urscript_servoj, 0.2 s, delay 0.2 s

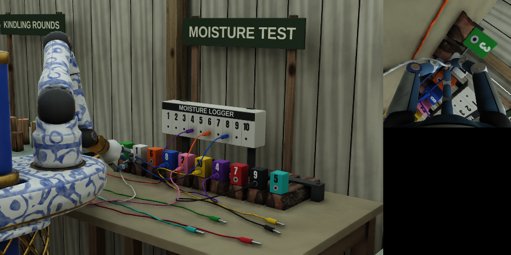R joints -54 55 -19 132 24 -57 16, 521 204 851, 86 13 -50, 49 13 86, 19, tips 0 -17 147, 15 9 147, -15 9 147. Torso joints 565. Base. Camera -921 -1345 1364, 75 64 -18, 65 -76 1
servoj([-0.9446, 0.9580, -0.3312, 2.3039, 0.4148, -0.9960, 0.2727])
rq_move(220)
set_thumb([0.000, -0.017, 0.147])
set_index([0.015, 0.009, 0.147])
set_middle([-0.015, 0.009, 0.147])
set_torso([0.565])
set_base([0.000, 0.000, 0.0000])

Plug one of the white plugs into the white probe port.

servoj([-1.0829, 1.1274, -0.3259, 2.2196, 0.7613, -1.1557, 0.1713])
rq_move(243)
set_thumb([0.000, -0.011, 0.146])
set_index([0.010, 0.005, 0.147])
set_middle([-0.010, 0.006, 0.147])
set_base([0.000, 0.000, -0.0001])
